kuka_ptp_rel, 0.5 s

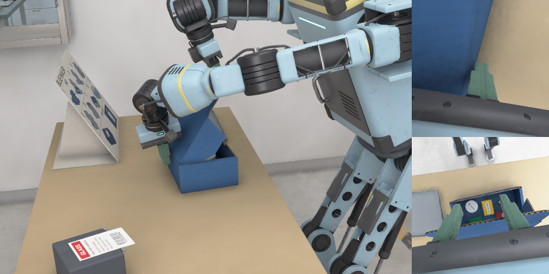R joints 115 11 -83 87 113 -102 80, 414 0 1057, -34 0 -94, 1 100 0, 60. L joints 105 3 -106 47 114 -71 -50, 576 -1 853, -17 -25 -95, 98 0 -18, 0. Torso joints 447. Base. Camera 809 1463 1487, -22 -91 -36, -97 25 -5

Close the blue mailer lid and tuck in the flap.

R: PTP_REL {A1 -2.58, A2 0.49, A3 -0.95, A4 1.59, A5 -1.33, A6 1.58, A7 0.07}
L: PTP_REL {A1 -0.05, A2 -0.01, A3 0.02, A4 0.04, A5 -0.08, A6 0.03, A7 0.06}
L: GRIP(3.0)
